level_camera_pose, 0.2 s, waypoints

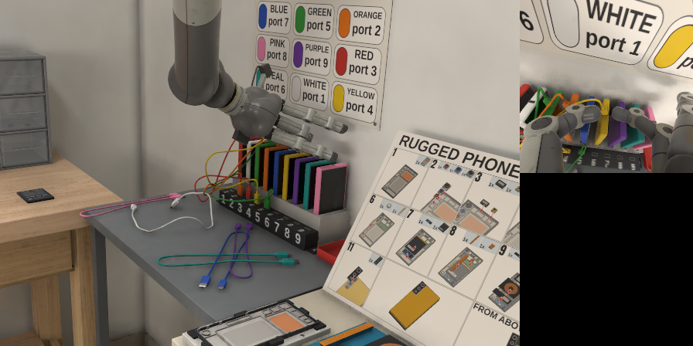R 89 284 1197, 71 51 48, 63 -15 -76, 17, tips 0 -21 158, 30 118 163, 0 19 161, -30 123 158. Base. Camera 473, 1 29 96, 100 -4 0
R522571549571551548563485424017t500500500i500500500m500500500r500500500 B500500500

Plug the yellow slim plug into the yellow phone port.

R523570550571555545560487421017t500500501i500506495m500500499r500501498
